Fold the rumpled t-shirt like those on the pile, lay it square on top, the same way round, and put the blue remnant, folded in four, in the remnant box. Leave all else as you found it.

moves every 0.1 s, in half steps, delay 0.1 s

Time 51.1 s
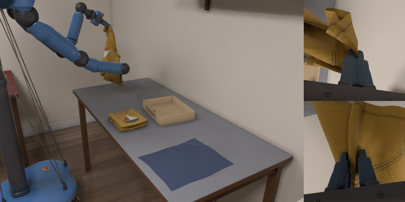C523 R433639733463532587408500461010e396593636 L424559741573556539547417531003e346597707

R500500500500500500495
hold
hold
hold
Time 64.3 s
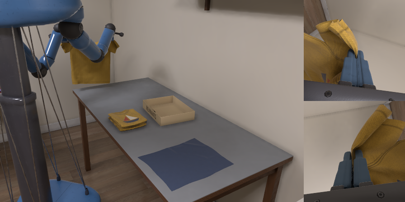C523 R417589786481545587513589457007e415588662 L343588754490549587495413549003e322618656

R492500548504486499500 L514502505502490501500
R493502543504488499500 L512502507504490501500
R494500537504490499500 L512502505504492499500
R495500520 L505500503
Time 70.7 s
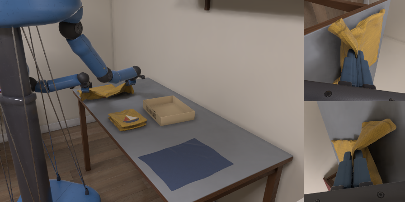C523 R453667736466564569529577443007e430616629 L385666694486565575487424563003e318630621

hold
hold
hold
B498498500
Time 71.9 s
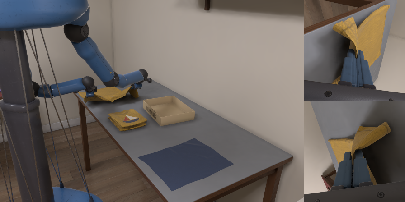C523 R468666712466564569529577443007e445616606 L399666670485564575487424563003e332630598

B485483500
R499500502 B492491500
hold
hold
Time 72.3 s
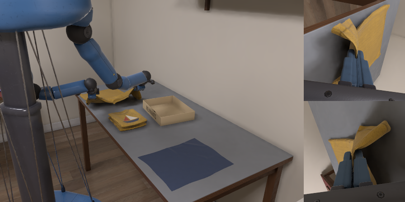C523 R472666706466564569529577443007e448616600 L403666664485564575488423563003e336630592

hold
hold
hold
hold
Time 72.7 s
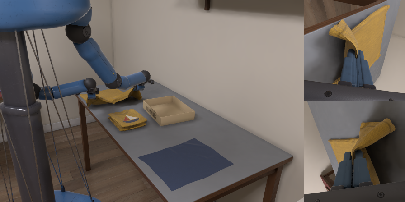C523 R470667708466564569529577443007e448616601 L402666665486565575487424564003e336630592

B500500500
hold
hold
hold
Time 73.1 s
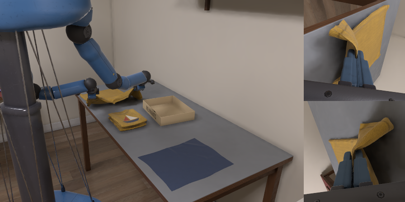C523 R471667707466564569529577443007e448616601 L402666665485565575487424563003e336630592

hold
hold
hold
hold
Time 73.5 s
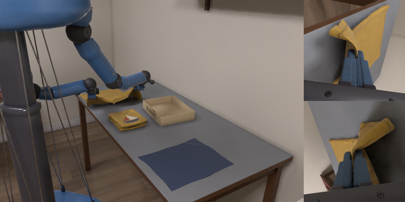C523 R471667707466564569529577443007e448616601 L402666665485565575487424563003e336630592

hold
R500502500 L500502500
R502510493495500497500 L503512495496498499500
R505520488488502495500 L507522488491498498500
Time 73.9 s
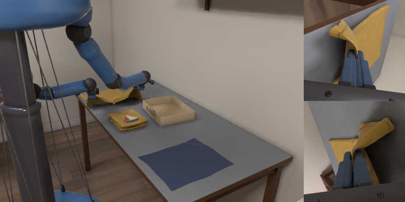C523 R471668707466565568529576442007e448616601 L402668665485566574487425564003e336630593

R506528486486502494500 L508528485491498498500
R508530485484502494500 L508530485489498499500
R508532485481502493500 L508532483487496497500
R508532485481500493500 L508532483487496497500
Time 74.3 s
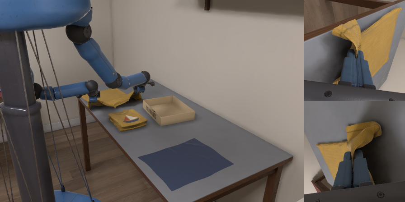C523 R473675704471575560532566432007e448615602 L404674661484572568484430570003e338630593

R506530486481500493500 L510532483487496497500
R506528486481500491500 L512530482486496495500
R506528486483500490500 L510526485486496495500
R508524490485500492500 L508524485487494497500
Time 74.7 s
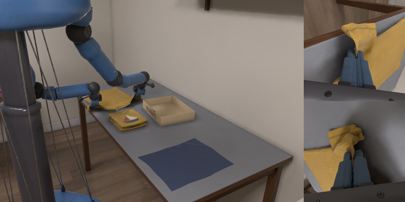C523 R474681700476584549536554424007e448612605 L406681657484578560480438576003e341629594

R506522492485500492500 L506522486489494497500
R504520491486500494500 L507518488491496496500
L504512493493498498500
R499502498
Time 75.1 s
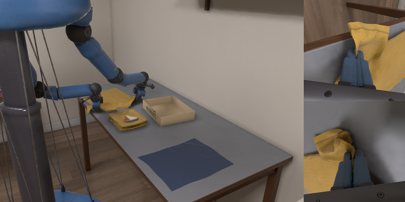C523 R475685699479589541538546420007e449610609 L408685655484583554477444579003e343628595

hold
hold
hold
R501500498 L503498495
R503500495 L507498488
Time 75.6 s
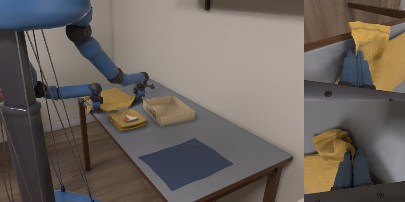C523 R475685699480589541538546420007e449610608 L408685655484583554477444579003e343628595

R503498495 L509498487
R503498495 L507498488
hold
R499500498 L501500498
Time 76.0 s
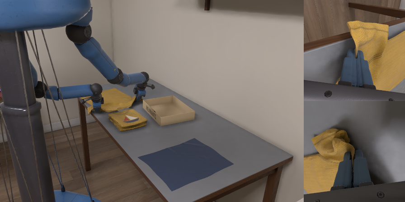C523 R476685698479589541538546420007e449610608 L409685652484583554477444579003e344628594

hold
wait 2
R500498500500500500521 L500500500500500500523
hold
hold
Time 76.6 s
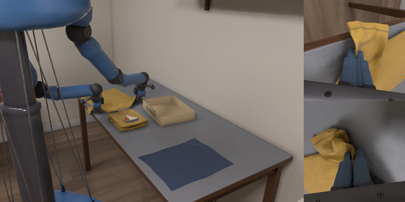C523 R476685698479589541538546420007e449610608 L410685652484583554477444579003e344628594

hold
R500500500
hold
L499498498
R500498500 L499496498
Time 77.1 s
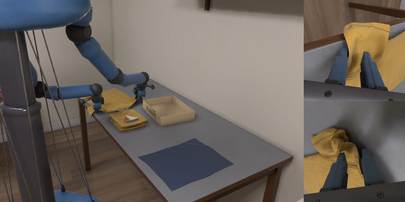C523 R476685698479589541538546420028e449610608 L410685652484583554477444579026e344628594

R500496500 L500496500
R500494500 L500496500
R499492498 L500494500
R503478495 L501484496493502498500
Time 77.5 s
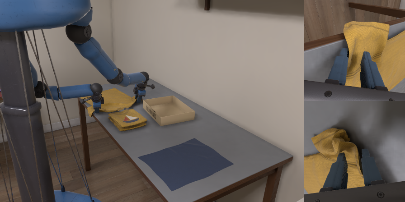C523 R476684698479589541538546420028e449611607 L410684652484583554477444579026e344628594

R504464491 L502476491487504497500
R503458487 L501470489484506496500
R500458484500502500500 L499470490484504494500
R494458479498504499500 L495470491482504495500
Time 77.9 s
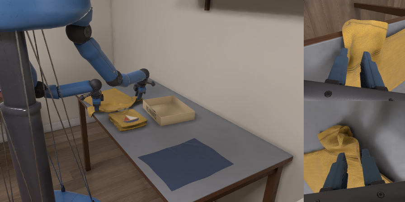C523 R477677696480589541538546420028e447615603 L410679650488588546478453585026e342628595

R488462472495506497500 L489470491482506497500
R483464467493510498500 L475472492482510497500
R480464464493510498500 L461472494484512496500
R479462460493510496500 L449472495486514495500
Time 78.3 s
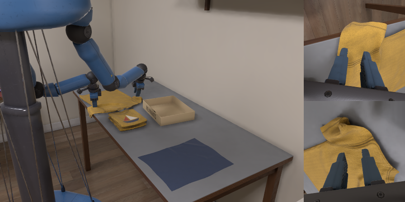C523 R474668689484591539533542416028e442620596 L406672649494594534482466592026e337630595

R478462458491510496500 L441474496486514495500
R476466457491510496500 L437478499484514496500
R475474453491512496500 L436482501485516498500
R474486449491516498500 L433486506490514501500
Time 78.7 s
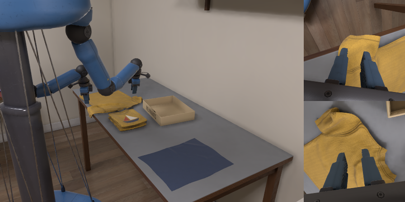C523 R469660679490594534528535411028e437624590 L393667648501597523492477597026e327632592

R473494447490518501500 L432490510494512502500
R471502446490518501500 L431496513496512501500
R470508444490520501500 L429498513496512501500
R468510443490520501500 L430500515497512503500
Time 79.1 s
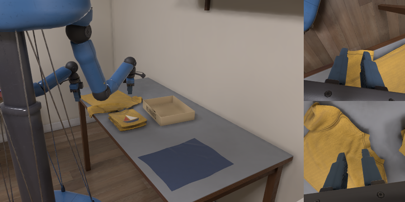C523 R462659667495596528515529405028e431628581 L377665650503598518502482598026e319633588

R470510444490520501500 L431500515497510503500
R471510446490518501500 L431500515497510503500
R471510446490518501500 L433500514496512501500
R471508448492518500500 L435500514496510501500
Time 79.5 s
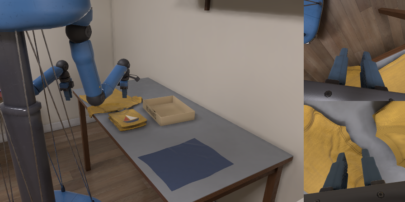C523 R456662655498598522500522402028e426631572 L362665654503599515511485598026e314633584

R472508450492518500500 L438500515497510503500
R474508451492518500500 L440500514497510503500
R475508453492516500500 L443500511497510503500
R475508455492514500500 L447500510497510503500
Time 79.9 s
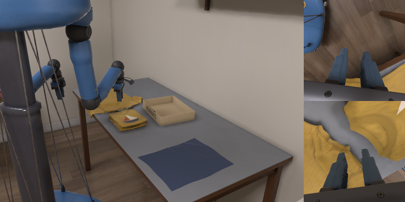C523 R449663643501599516486516402028e422633563 L348665657503599511519488597026e314633582

R476506457492514500500 L447498512497508503500
R476506459492514500500 L449498512498508501500
R480506464494512500500 L455500510498506501500
R490504478496508501500 L474500505499504502500
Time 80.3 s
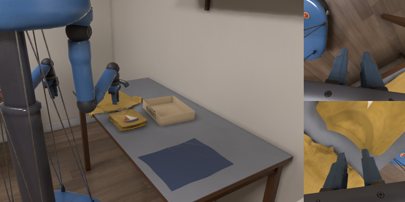C523 R444665634503600509475510404028e419633556 L336665659503600509526491596026e314633581

R496502493498502501500 L492500502
R500500500
hold
hold
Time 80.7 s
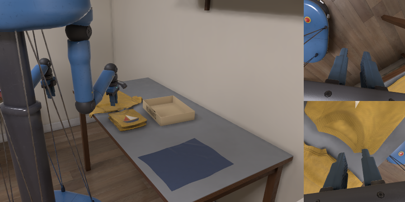C523 R443665632503600508473509404028e419633555 L334665660502600508527491596026e314633582

B502505495
B505513486
B509522476
B513530467
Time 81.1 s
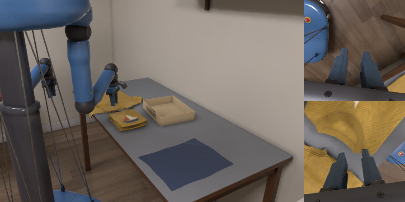C523 R443665631503600509471509405028e414633556 L335665662502600509530491595026e311633587

B517537459
B521543452
B524549445
L501500502 B526553439
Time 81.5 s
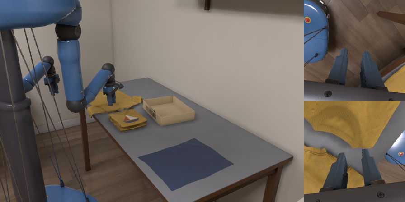C523 R438665633504600508458509410028e399633563 L335665678504600508542491590026e301633608

B527557435
B528559433
B529560432
B529559432
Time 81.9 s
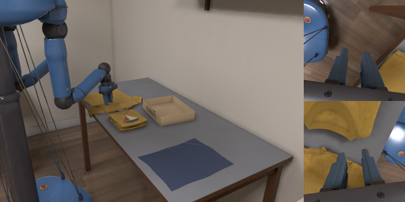C523 R432665635506600507440509420028e380633575 L341665700505600507560491580026e293633639

B529558433
B527555437
B525551441
B522547446
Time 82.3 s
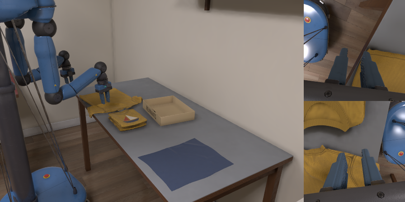C523 R428665639507600505426509434028e364633590 L351665722506600506575491566026e292633670

B519541453
B515534461
B512527470
B508519479
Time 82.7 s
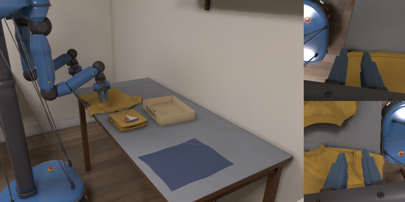C523 R425665642508600504417509445028e356633601 L360665734507600505583491555026e295633690

B504510489
hold
hold
hold
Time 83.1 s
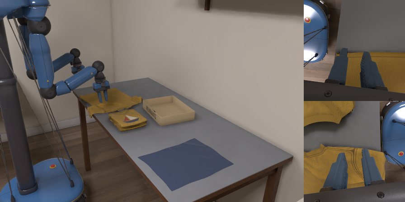C523 R424665643508600504416509447028e354633602 L363665737507600505585491552026e295633693

hold
hold
hold
hold
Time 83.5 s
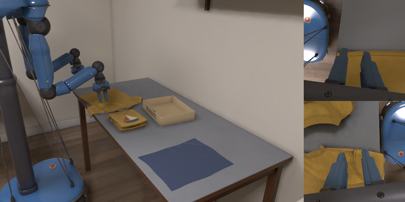C523 R424665643508600504416509447028e354633602 L363665736507600505585491552026e295633692

hold
hold
R485506502499498502522 L500508488499498502508
R469514509498496503500 L499518478498496503500
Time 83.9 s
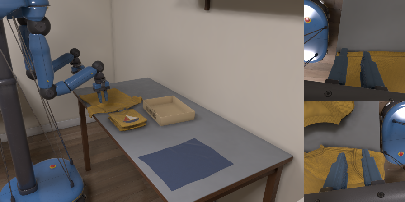C523 R424665643508600504416509447028e354633602 L363665736507600505585491553026e295633692

R462518512498496503500 L500522474497496505500
R460520511497496505500 L501522472497494505500
R458520511497494505500 L501524468497494505500
R455522512497494505500 L501526468495494504500
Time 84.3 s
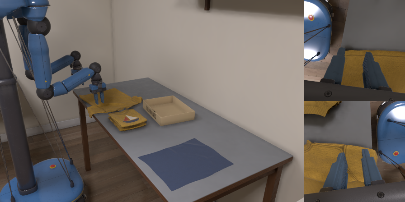C523 R415670645504600502417505444028e350633599 L363670730503600503583496556034e293633692

R455524512499494506500 L501526468495494504500
R458526511499494506500 L500528469497494505500
R464528513497496505500 L502530475497494505500
R471532512498496503500 L504532479
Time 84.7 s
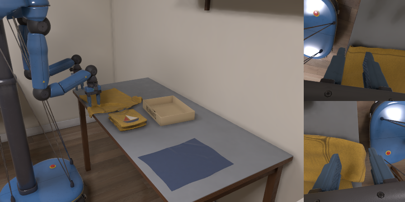C523 R406675648500600500420500440050e347632596 L363677723499600500580501560034e292633692

R479536511 L505532484
R486538508 L505532489
R490538508 L504532490
R496534507 L503528492
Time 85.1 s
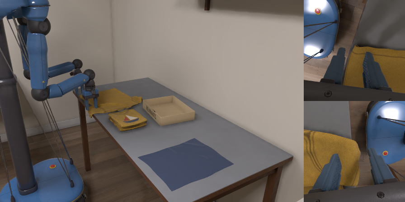C523 R401684650499600499421499439050e346632594 L364684720498600499580502561034e291633692

R498520503 L502516497
hold
hold
hold
